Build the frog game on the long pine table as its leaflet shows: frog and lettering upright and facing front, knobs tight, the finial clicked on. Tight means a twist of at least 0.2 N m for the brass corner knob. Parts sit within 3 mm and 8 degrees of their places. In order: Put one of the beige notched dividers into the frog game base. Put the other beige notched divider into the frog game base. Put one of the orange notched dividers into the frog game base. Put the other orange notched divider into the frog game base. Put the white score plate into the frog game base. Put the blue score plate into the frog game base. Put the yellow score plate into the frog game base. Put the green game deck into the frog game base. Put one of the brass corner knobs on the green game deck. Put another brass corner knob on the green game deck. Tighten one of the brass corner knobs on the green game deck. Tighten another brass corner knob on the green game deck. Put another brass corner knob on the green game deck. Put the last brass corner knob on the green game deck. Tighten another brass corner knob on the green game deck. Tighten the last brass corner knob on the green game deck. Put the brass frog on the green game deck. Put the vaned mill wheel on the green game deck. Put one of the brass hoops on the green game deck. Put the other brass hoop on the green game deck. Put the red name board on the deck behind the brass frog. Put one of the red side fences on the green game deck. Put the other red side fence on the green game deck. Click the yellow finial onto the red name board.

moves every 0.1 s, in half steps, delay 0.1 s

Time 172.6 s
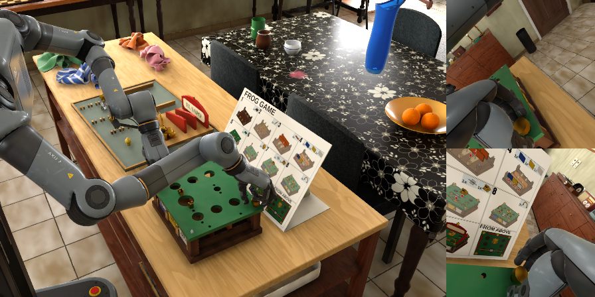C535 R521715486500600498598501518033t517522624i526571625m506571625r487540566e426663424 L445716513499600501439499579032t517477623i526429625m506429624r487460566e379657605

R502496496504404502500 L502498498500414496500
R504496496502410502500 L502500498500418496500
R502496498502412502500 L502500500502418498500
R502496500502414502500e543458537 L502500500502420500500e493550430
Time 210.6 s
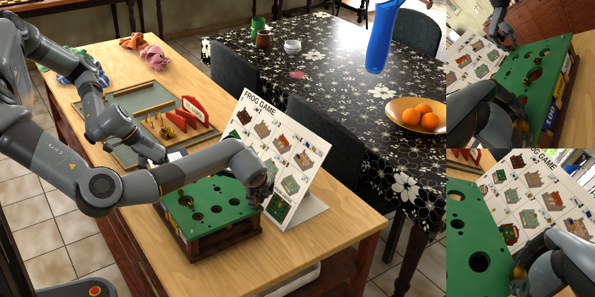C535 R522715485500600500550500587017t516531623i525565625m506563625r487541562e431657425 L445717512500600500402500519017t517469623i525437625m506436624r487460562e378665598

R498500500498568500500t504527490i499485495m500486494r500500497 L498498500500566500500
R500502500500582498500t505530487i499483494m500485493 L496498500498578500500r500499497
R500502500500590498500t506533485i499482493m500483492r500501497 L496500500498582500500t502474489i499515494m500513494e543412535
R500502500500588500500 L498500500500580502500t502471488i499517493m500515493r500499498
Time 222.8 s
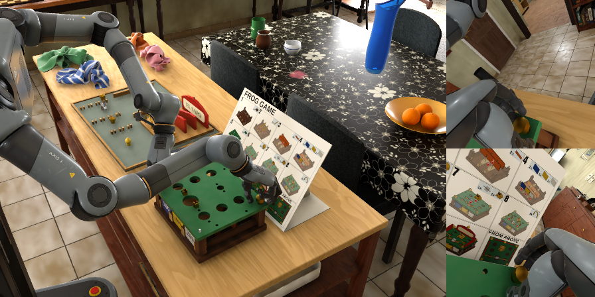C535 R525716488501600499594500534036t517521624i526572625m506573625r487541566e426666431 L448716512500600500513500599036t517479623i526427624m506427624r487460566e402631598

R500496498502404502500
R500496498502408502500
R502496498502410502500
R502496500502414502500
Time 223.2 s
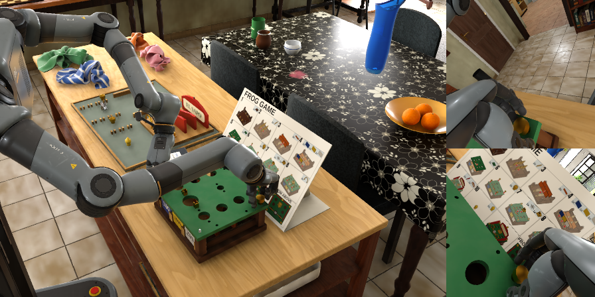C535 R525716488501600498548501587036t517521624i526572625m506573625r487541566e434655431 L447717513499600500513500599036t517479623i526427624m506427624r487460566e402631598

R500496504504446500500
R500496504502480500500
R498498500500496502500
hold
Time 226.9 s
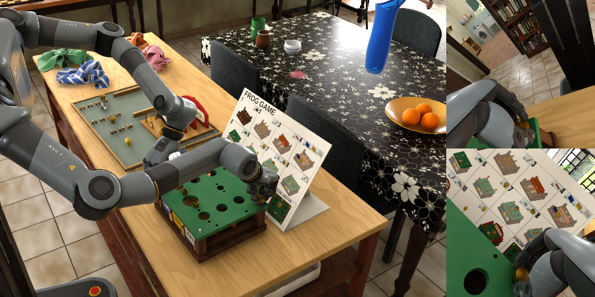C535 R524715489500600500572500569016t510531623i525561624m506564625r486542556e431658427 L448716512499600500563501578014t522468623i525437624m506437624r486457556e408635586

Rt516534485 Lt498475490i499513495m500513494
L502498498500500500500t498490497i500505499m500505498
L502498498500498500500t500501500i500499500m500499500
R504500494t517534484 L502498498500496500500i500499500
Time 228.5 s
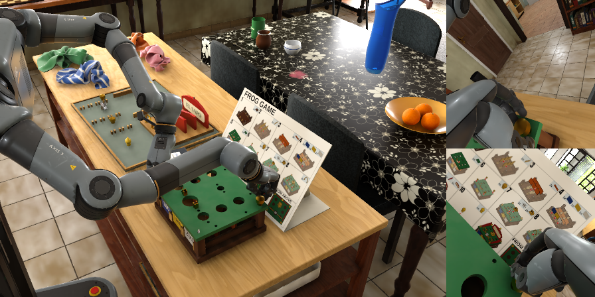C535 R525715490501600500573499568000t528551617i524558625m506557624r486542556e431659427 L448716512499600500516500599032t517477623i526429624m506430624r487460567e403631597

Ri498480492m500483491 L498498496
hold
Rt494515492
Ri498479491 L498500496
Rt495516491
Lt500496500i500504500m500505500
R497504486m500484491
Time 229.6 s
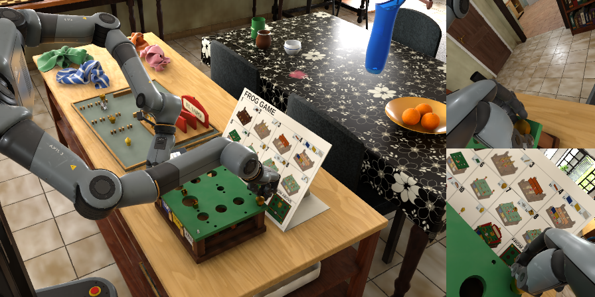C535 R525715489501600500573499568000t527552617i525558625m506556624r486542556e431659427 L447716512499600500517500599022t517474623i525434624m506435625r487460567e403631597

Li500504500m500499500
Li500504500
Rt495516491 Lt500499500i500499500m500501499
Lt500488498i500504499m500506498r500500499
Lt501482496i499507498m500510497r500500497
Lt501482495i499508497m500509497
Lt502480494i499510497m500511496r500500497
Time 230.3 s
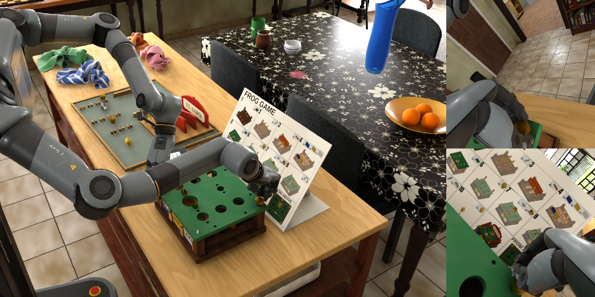C535 R525715489501600500573499568000t526552617i525559626m506555624r486542556e431659427 L447716512499600500517500599018t517472623i525438625m506437625r487460565e403631597

Rm500484492 Lt503476492i499511496m500512495r500500497
Lm500512494r500500497
Ri498477490 Lt503474491i499513496m500514494r500500497
Rt496516491m500485491 L500498498502504498500t503473490i499513495r500500497
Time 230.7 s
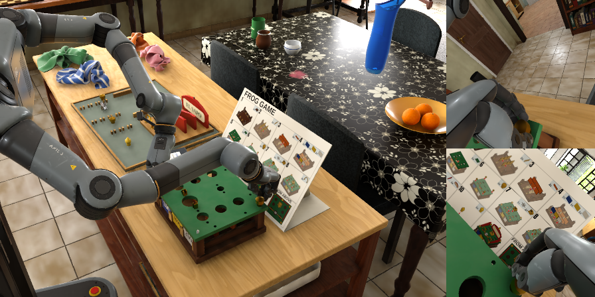C535 R525715489501600500573499568000t526552617i525559626m506554624r486542556e431658427 L447716512499600500517500599017t517472623i525439624m506438624r487460561e403631597

L500498498502508498500
R493502488498504500500 L502498496500516500500t503472490i499514495m500515494r500499498
R493502490498512502500 L504498496500532500500t503469487i499515494m500516492r500499498
R494502494500518502500 L504498496500544500500t503466485i499517493m500517491
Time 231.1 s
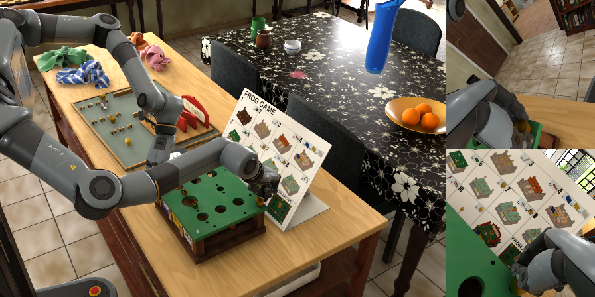C535 R525715489501600500574499568000t525552617i525559626m506553624r486542556e431659427 L448716512499600501523500597016t518472623i525439624m506439624r487459559e403632596

R492502497500522500500 L506498494500554500500m500516492r500499499
R492502497500520500500t497517490 L503498492500548500500t499466486i499518493
L503498492500526500500t497467486i498519493r500499499
hold
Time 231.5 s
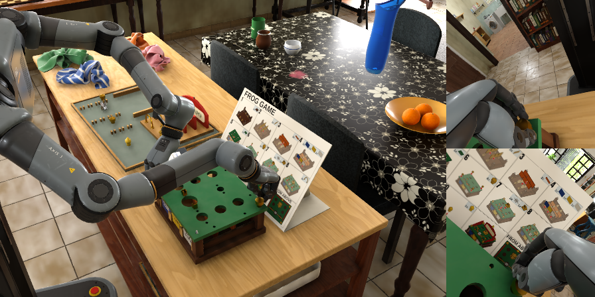C535 R525715489501600500583499556000t524552618i525559626m506554624r486542556e429661427 L448716512499600501557500582014t525470623i525438624m506441623r487458557e408636587

L502498494t493468486
hold
R494502498 Lt497482494i499511496m500508497
R498500502 L500498496t500498500i500501500m500501500
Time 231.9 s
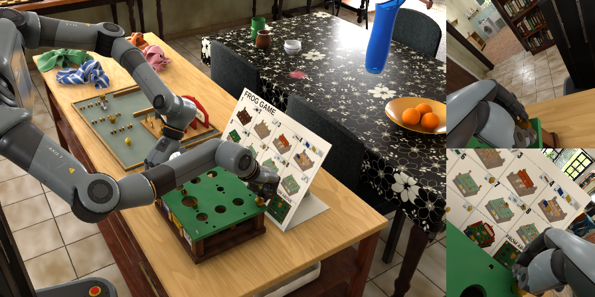C535 R526715489501600500583499556000t524552618i525559626m506553624r486542556e429661427 L448716512499600501558500582014t525470623i525437625m506441624r486457556e408636587

R502496504500500500500 L500498498500500500500t500501500i500499500m500499500
R500490502i498476490 Lt499501500i500499500m500498500e504490498
R496484500m500488493 L498498498t499501500i500498500m500498500
R496480498 Lt499502500i500498500m500497500
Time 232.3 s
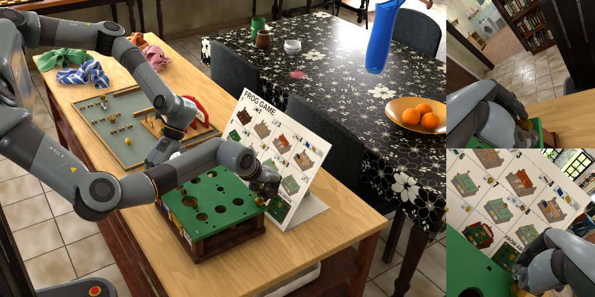C535 R526714489501600500583499556000t524552618i525559626m506550622r486542556e430660428 L449716512498600501557500582019t526473623i525435625m506439624r486457556e408635587

R494476498 L496496498t496507500i501493500m500490500r500501503
R494476500t498517491 L496492500t493508499m500490500r500502506
R496480500t498517490 L498492500t492506500r500503507
R498488502t497512494i498479492m500502502r500501499 Lt495501500r500501506
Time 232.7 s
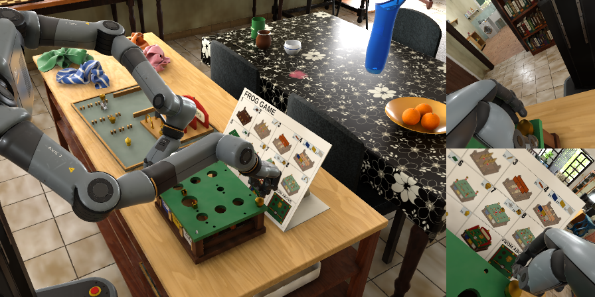C535 R526710489501600500583499556000t523552618i525559626m506540616r486542556e430659427 L448715512499600501558500582034t521479623i526429625m506430624r487459560e408634587

Rt496505497i499483494m500506504r500501498 Lr500500505
Rt495498500i499487497m500508506r500501498 Lt499498500
Rt494491502i499492498m500509505r500501498
Rt495490502i500495499m500508504r500500501
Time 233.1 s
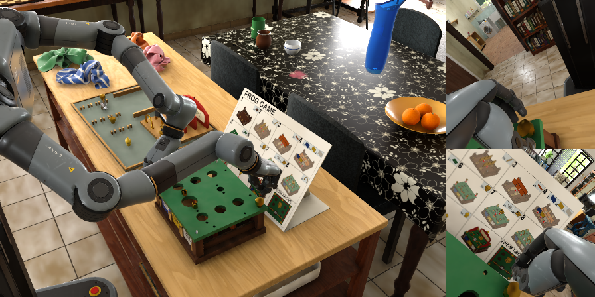C535 R526709489501600500583499556000t520547619i524557626m506547621r486543554e430659427 L448715512499600501558500582035t517479623i526428625m506428624r487460566e408634587

Rm500505502r500499503
R500498500t498495501r500499505
Rt499502499i500496499m500499499r500498505 L500500502
Rt499492501i500499500m500501501r500498510
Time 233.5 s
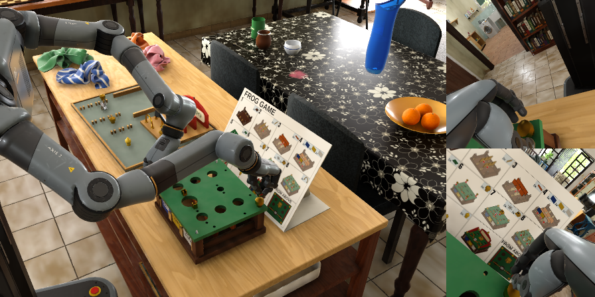C535 R526709490501600500583499556000t517540621i524554625m506552623r487542558e430659427 L448715512499600501558500582034t517479623i526428625m506428624r487460566e408634587

Rt499496502m500500501
hold
R500498500t500499502 L500498500t500499500i500501499
R500484500t500501501i500499500 L500486500
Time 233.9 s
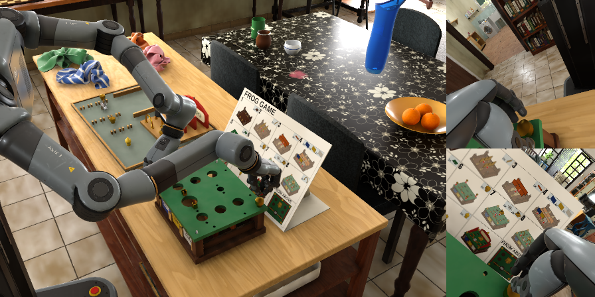C535 R526709490501600500583499556001t516535623i524553625m506552624r487540567e430659427 L448715512499600501558500582034t517479623i526428625m506428624r487460566e408634587

R498466496t500503500 L498470502
R490460469500492500500t500504500 L493466517
R481466433500484500500t500504500i500499499 L487470537
R476472411500478500500t500504500 L480488562500498500500
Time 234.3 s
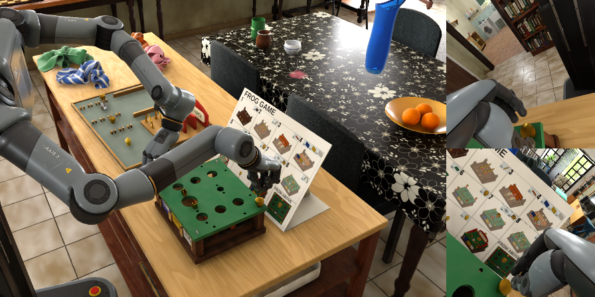C535 R524701482502600500579499561000t516538623i524552625m506552624r487540567e428657419 L447708516499600501558500582033t517478623i526429624m506428624r487460566e406630593

R473476406500476502500t500504500 L474508582e462490557
R482486439500484502500t502509497i500494498m500495498r500500499 L480510558
Rt503522490i499487494m500489494r500500497 L493504521
Rm500489494
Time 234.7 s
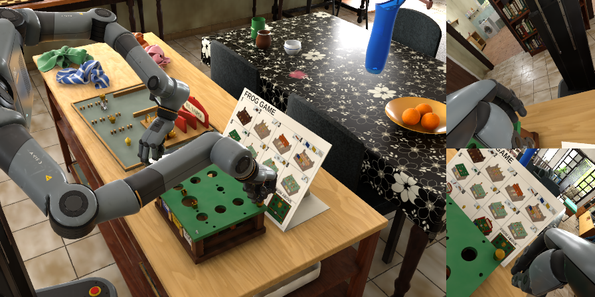C535 R520698469502600500572499569000t517542623i524551625m506549623r487541566e424653409 L443709528499600500557500582033t517478623i526429624m506428624r487460566e400629601

Rt502513495i499491496m500494497r500500497
R500500498t501503499i500496499m500499500r500500497
Rt501498500i500499500m500501501r500500497
R498498500m500501501
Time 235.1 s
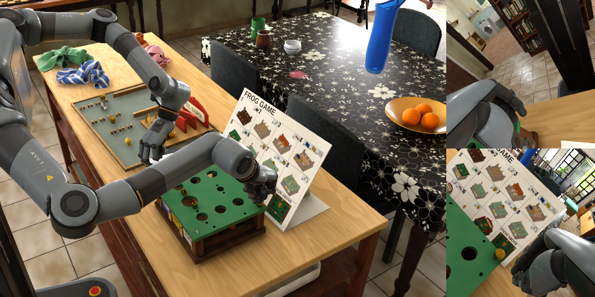C535 R520698469501600500572499569000t517541623i524552625m506549624r487541562e424653409 L443710527499600501557500582033t517478623i526429624m506428624r487460566e401629601

R498488494500498500500t500497500i500502500m500504501 L497502516500494500500
R495474484500496500500t500490500i501512501m500513501r500500502 L495504536500484500500
R487472457500490500500t500483501i501514501m500518501r500500505 L492508559500476500500
R479478425500482500500t500483501i501515500m500518500r500500505 L489510577500468500500
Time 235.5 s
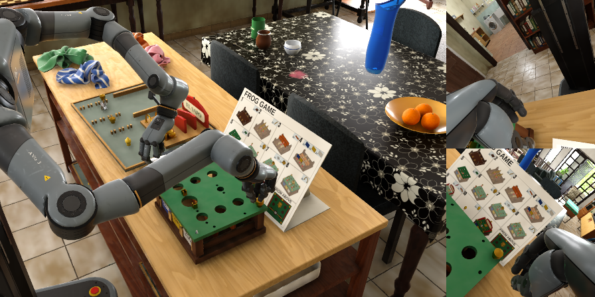C535 R519694464501600500569499572012t517532623i525561626m506561625r487540563e423651406 L443711535499600501548500588033t517478623i526429624m506428624r487460566e395628606

R474480408500476500500t500489500i501511499 L484510585500464500500e438484554
R473482402500476500500 L484510585500464500500e439478548
R475484397500476502500t500499500 L484512585500464500500
R475484399500474502500 L484512583500464500500
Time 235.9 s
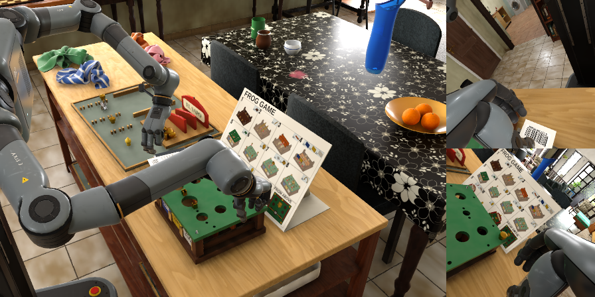C535 R513690443502600500555499583034t517522623i526571625m506572625r487540566e416645396 L439713554499600500521500598033t517478623i526429624m506428624r487460566e382625617

R473484402500474502500 L482514583500464500500
R473482400500476502500 L478512584500464500500
R473482402500476502500 L476512582500464500500e440476524
R473484404500476500500 L475512580500464500500
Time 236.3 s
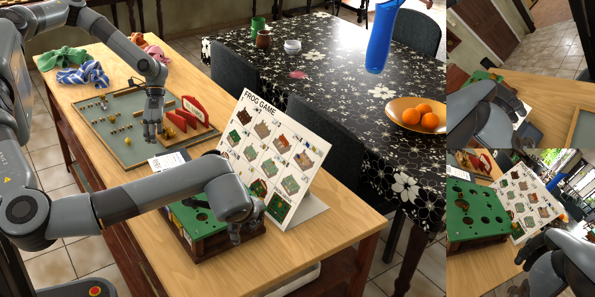C535 R507687424501600500541499591034t517522623i526572625m506572625r487541566e412641391 L436715570499600500497500600033t517478623i526429624m506428624r487460566e371623623

R481496425500482500500 L475512578500464500500
R489510451500488502500 L471514578500464500500
R494512476 L467514578500464500500
R498506494 L465514577500464500500
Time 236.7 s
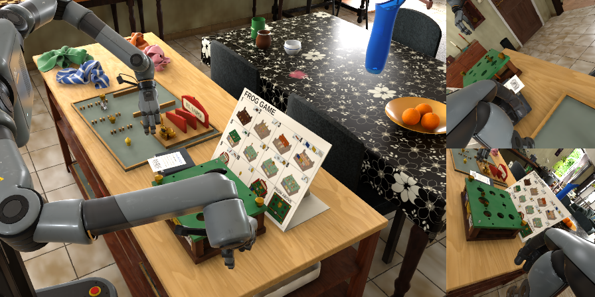C535 R504687410501600501529499596034t517522623i526572625m506572625r487541566e411639389 L430718587499600499469500595033t517478623i526429624m506428624r487460566e358618627

L461514573500464500500
L457514571500464500500
L455514569502464500500e458472499
L451516568502464500500
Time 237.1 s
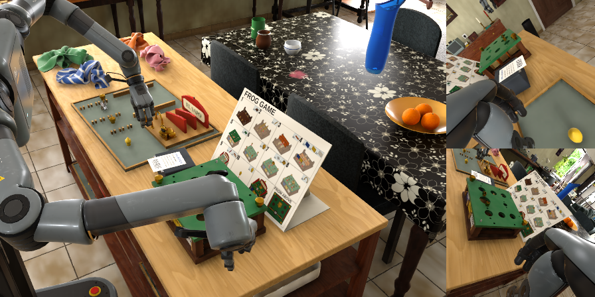C535 R503687410501600500529499596034t517522623i526572625m506572625r487541566e411639390 L420722605499600499441500581033t517478623i526429624m506428624r487460566e345613628

L446516564500464500500
L440516560500464500500
L434516561500464500500
L432516557500464500500
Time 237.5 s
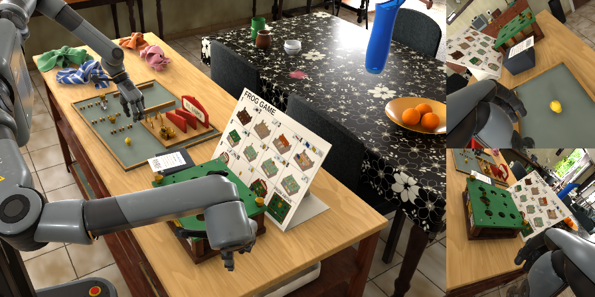C535 R503687410501600500529500596034t517522623i526572625m506572625r487541566e411639390 L409725618499600499423500564033t517478623i526429624m506428624r487460566e338609627

L439514550500468500500
L447512544500472500500
L455512539500476500500
L460510533500480500500
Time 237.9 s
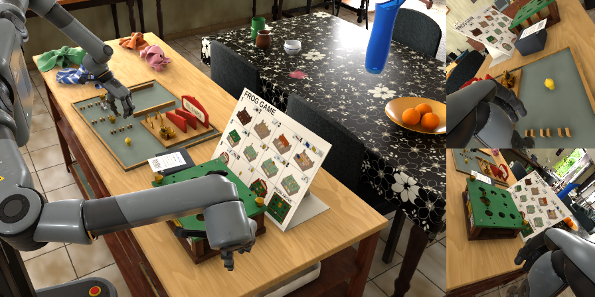C535 R503687410501600500529499596034t517522623i526572625m506572625r487541566e411639390 L395728630500600499409500541033t517478623i526429624m506428624r487460566e330606626

L472508524500484500500
L473508520500486500500
L475506518500488500500
L473506520500488500500
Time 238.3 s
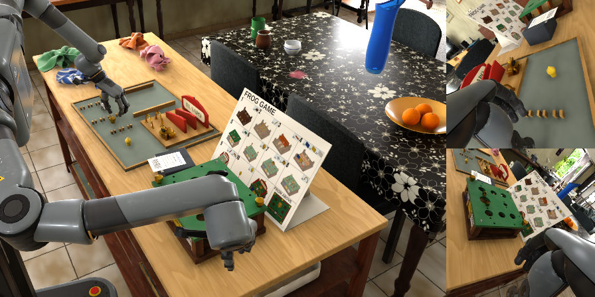C535 R503687410501600500529500596034t517522623i526572625m506572625r487541566e411639390 L389730635500600499405500531033t517478623i526429624m506428624r487460566e325607625

L477508522500486500500
L475518520500488500500
L481522515502490500500e478522496
L490514507
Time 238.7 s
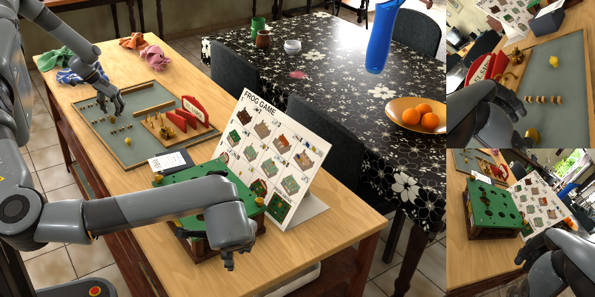C535 R503687410501600500529500596034t517522623i526572625m506572625r487541566e411639390 L384733639500600499403500523033t517478623i526429624m506428624r487460566e322610624

hold
L500498500500500500500
hold
L500500500
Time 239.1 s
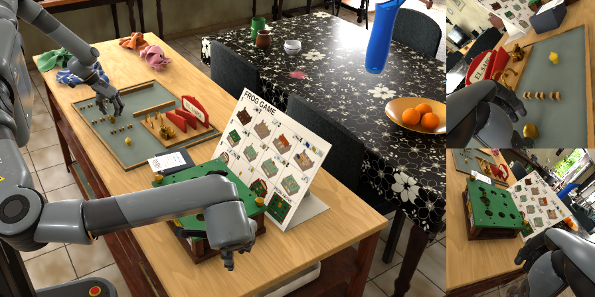C535 R503687410501600500529500596034t517522623i526572625m506572625r487541566e411639389 L383734639500600500402500521033t517478623i526429624m506428624r487460566e320611624

hold
hold
L502500500
hold
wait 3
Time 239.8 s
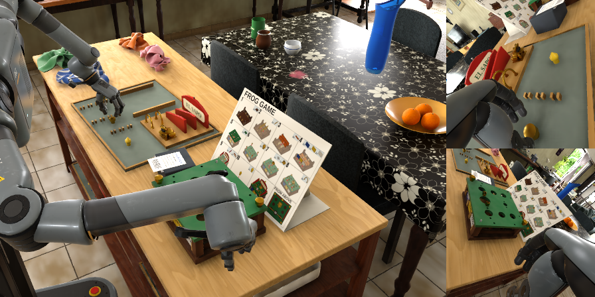C535 R503687410501600500529500596034t517522623i526572625m506572625r487541566e411639389 L384734639500600500402500521033t517478623i526429624m506428624r487460566e320612624

Le486510497
Le476516494
Le469518490
Le469522490
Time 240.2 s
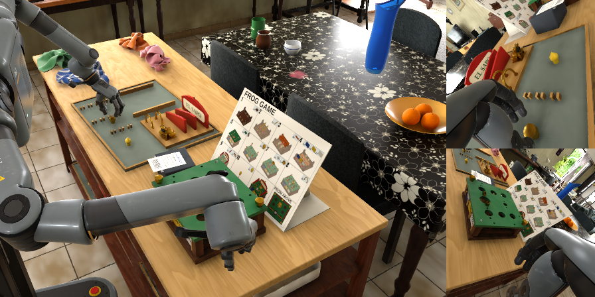C535 R503687410501600500529500596034t517522623i526572625m506572625r487541566e411639389 L384734639500600499402500521033t517478623i526429624m506428624r487460566e315614622

L500500500e469524490
Le465526486
Le463532483
Le460538479
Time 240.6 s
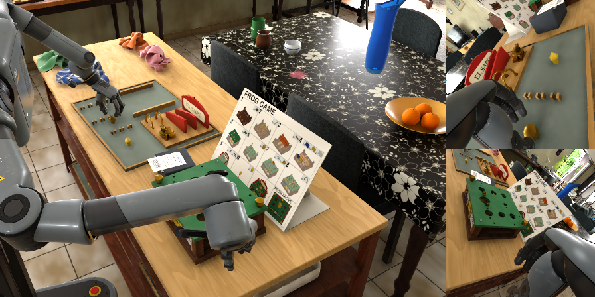C535 R503687410501600500529500596034t517522623i526572625m506572625r487541566e411639390 L384734639500600499402500521033t517478623i526429624m506428624r487460566e308621619

Le460548475
Le460556469
L498500500e459564461
Le463572454
